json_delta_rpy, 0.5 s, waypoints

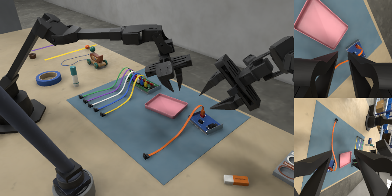R 350 -168 984, -22 69 -69, -14 67 72, 45. L 430 -4 921, 21 -21 -96, 56 -78 29, 20. Camera -178 -422 1350, 63 57 -53, 66 -75 -3

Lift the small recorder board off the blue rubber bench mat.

{"right": {"position": {"x": 20.8, "y": -7.6, "z": 11.4}, "rotation": {"roll": 14.0, "pitch": -2.0, "yaw": -7.2}}, "left": {"position": {"x": 20.6, "y": -31.5, "z": -32.4}, "rotation": {"roll": 10.9, "pitch": -11.4, "yaw": -41.8}}}
